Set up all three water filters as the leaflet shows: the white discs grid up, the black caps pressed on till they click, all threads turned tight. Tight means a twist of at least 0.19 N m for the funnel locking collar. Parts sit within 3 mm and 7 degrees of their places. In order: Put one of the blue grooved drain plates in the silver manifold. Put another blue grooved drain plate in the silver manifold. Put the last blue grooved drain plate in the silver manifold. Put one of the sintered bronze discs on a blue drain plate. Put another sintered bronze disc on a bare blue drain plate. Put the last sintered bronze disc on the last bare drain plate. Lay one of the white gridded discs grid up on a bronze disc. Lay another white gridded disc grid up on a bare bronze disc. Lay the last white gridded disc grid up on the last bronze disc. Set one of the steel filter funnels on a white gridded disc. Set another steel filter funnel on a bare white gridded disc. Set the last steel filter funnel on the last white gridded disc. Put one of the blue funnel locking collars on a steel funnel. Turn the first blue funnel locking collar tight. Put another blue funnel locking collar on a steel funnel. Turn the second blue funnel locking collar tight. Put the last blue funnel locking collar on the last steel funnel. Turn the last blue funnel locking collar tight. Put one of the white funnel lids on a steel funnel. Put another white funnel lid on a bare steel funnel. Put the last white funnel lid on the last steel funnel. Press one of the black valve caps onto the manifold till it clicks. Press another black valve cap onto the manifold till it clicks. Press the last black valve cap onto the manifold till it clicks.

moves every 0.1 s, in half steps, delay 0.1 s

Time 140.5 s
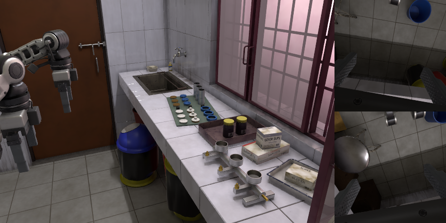C522 R413585394500600500473500596110e389564335 L412581468500600500472500596110e348556482

hold
R500498500 L500498500
R500490500e500490500 L500490500e500490500
R500478500e500476500 L500478500e500476500
R500466500e500464500 L500466500e500464500
R500458500e500460500 L500458500e500460500
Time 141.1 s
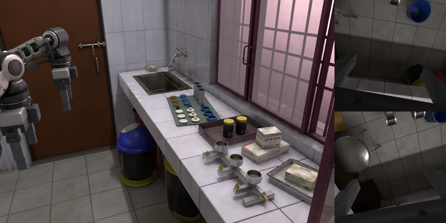C522 R413582394500600500473500596110e389560335 L412578468500600500472500596110e348552482

R500450500e501456504 L500450500e504458497
R500448500e499456504 L500448500e506458497
R500454500e500456502 L500454500e502458500
R500456500e498456500 L500456500e502458500
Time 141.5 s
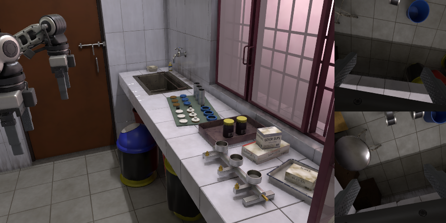C522 R413571394500600500473500596110e389550336 L412567468500600500472500596110e349543482

R500460500e500458500 L500460500e500458500
R500458500e500458500 L500460500e500458500
R500458500e500458500 L500458500e500458500
R500460500e502458500 L500458500e500458500
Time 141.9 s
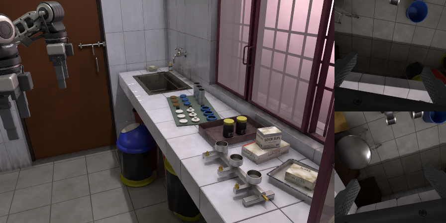C522 R413562394500600500473500596110e389541336 L412558468500600500472500596110e349534482

R500460500e500458500 L500458500e500458500
R500458500e498458500 L500458500e500458500
R500458500e500460500 L500460500e500458500
R500460500e502460500 L500460500e500458500
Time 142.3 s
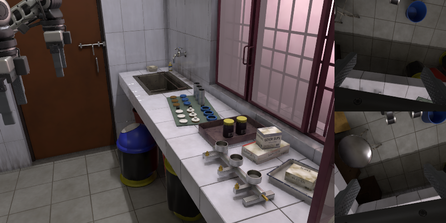C522 R413553394500600500473500596110e389532336 L412549468500600500472500596110e349525482

R500460500e502460498 L500460500e500458500
R500458500e500458500 L500458500e500458500
R500458500e500458500 L500458500e500458500
R500458500e500458500 L500458500e500458500
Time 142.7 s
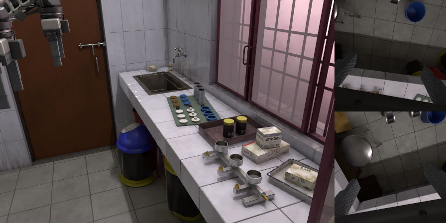C522 R413544394500600500473500596110e389523336 L412540468500600500472500596110e349516482

R500460500e500458500 L500458500e500458500
R500462500e500460498 L500460500e498458502
R500468500e501460496 L500468500e497458505
R500476500e501468494 L500478500e495464505
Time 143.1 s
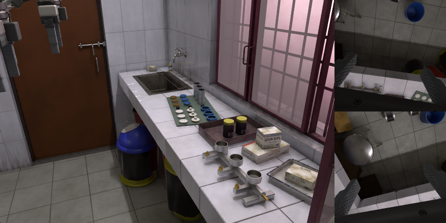C522 R413536394500600500473500596110e389515335 L412532468500600500472500596110e349507482

R500488500 Le496480501
hold
hold
hold
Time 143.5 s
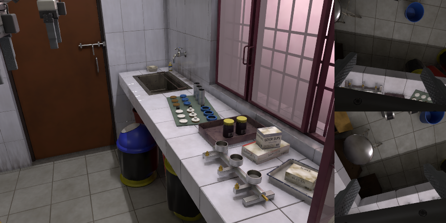C522 R413534394500600500473500596110e389513335 L412530468500600500472500596110e348505482

L500498500
hold
B501500494
B503500481
B507500463
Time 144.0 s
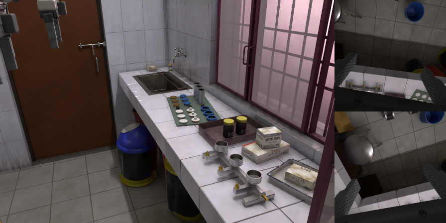C522 R413533392500600500475500597110e388513333 L414530466500600500475500597110e350505482

R502500498 L502500498 B509500448
L504500497 B511499438
R500500498 B512499433
B512499434
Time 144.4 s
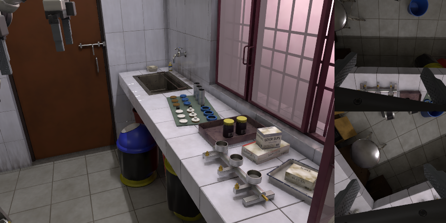C522 R413533378500600500492500600110e378513325 L427530451500600500492500600110e367505478

B511500440
B509500450
B506500465
B503499482
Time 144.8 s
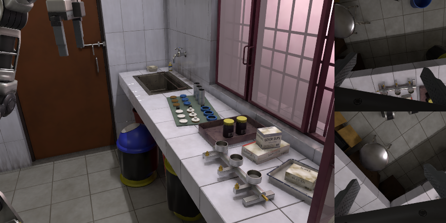C522 R411534367500600500507500600110e369513320 L436530437500600500507500600110e380505472

B503500499
R500500502 L498500502 B507500511
L501500504 B515500521
B524500529
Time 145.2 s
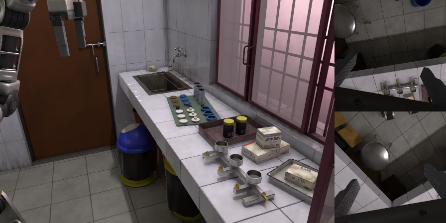C522 R414533368500600500505500600110e374513320 L437529439500600500505500600110e382505473

B531501538
R504500501 L504502501 B537502547
L501500504 B543502555
B549503561
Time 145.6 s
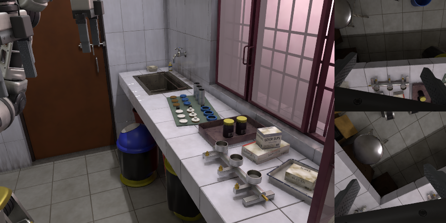C522 R435533379500600500491500600110e401513326 L448529452500600500491500600110e389505479

B553503567
L502502502 B557504573
R501500504 B560504577
B563505580
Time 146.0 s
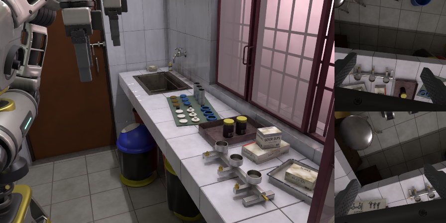C522 R464533401500600500471500596110e442513342 L461529475500600500470500595110e397505489

B565505582
B565505583
B565505583
B564505581
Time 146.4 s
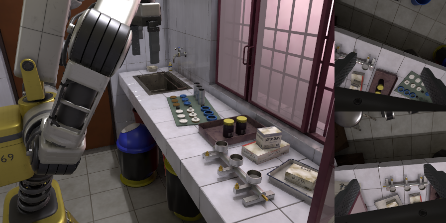C522 R491534434500600500448500585110e484513371 L470530505500600500448500585110e404505502

B562505579
B559504575
B555504571
B551503565
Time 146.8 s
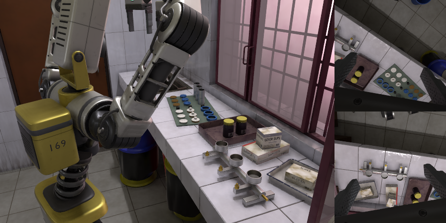C522 R507534469500600499430500572110e515513406 L471530534500600500430500571110e408505516

B546502558
B540502551
B533502543
B526501534
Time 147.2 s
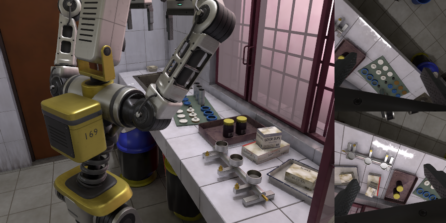C522 R514534495500600499420500560110e531513433 L468530553500600500420500560110e408505526

R497498496 B520500525
L501498496 B513500516
R501500496
B501500502
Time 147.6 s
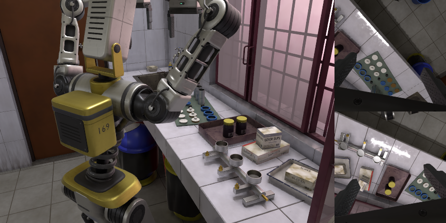C522 R515534503500600499417500556110e536513443 L467530560500600500417500555110e408505529

B501500501
B502500503
L503502504 B503500504
B505500505
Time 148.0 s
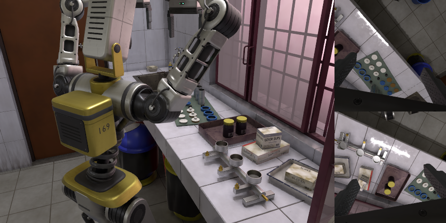C522 R515533504500600500416500555110e536513444 L466530560500600500416500555110e408505529

B506500506
B507500508
B507500509
B508500509
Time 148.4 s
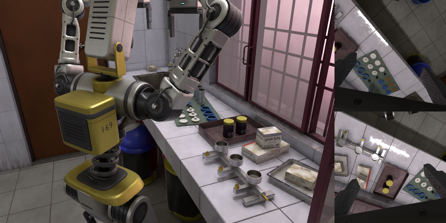C522 R516533508500600500415500553110e538513448 L466530563500600500415500553110e408505531

B508500510
B509500510
B510500511
B510500512
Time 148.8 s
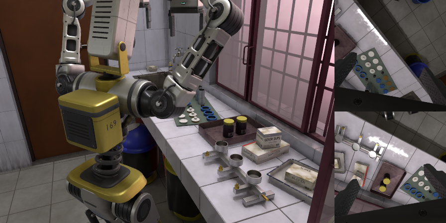C522 R516533513500600500414500551110e540513455 L465529567500600500414500550110e409505533

B510500513
B511500512
B511500512
B511500513
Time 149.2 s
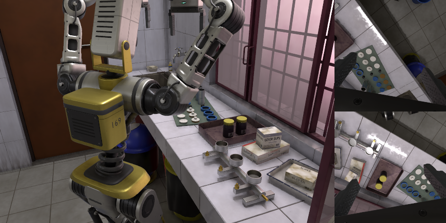C522 R517533520500600500412500547110e543513462 L463530571500600500412500547110e408505536

B511500513
B511500513
B510500512
B510500512
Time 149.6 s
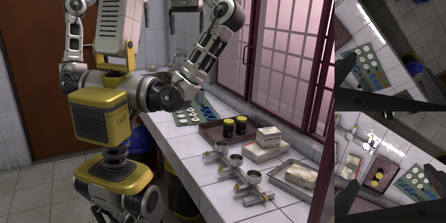C522 R517533527500600500410500544110e545513470 L462530576500600500410500544110e408505538

B510500512
B510500511
B509500510
B508500510
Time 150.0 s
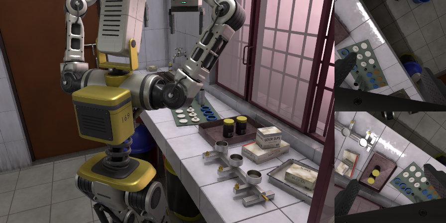C522 R517533533500600500409500541110e547513477 L460530580500600500409500541110e408505540

B507500509
B507501508
B506501507
B505500506
